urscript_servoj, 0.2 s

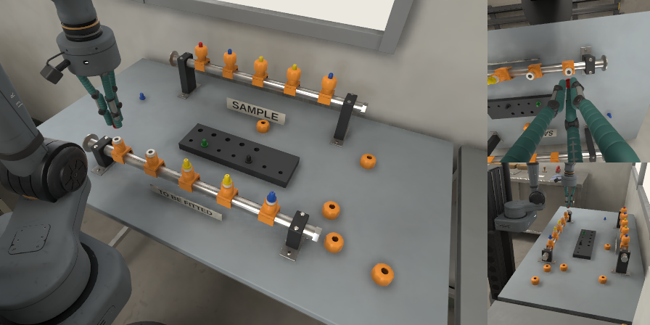R joints -35 23 -12 120 -24 85 -49, 392 132 157, 0 1 -100, -58 81 1, 11. Torso joints 676. Base. Camera -3 -379 600, 64 30 -71, 43 -90 1
servoj([-0.6043, 0.4091, -0.2150, 2.1009, -0.4210, 1.4846, -0.8601])
rq_move(234)
set_torso([0.676])
set_base([0.000, 0.000, 0.0000])

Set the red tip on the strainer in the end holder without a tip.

servoj([-0.6143, 0.4133, -0.2293, 2.1346, -0.4118, 1.4596, -0.8450])
rq_move(238)
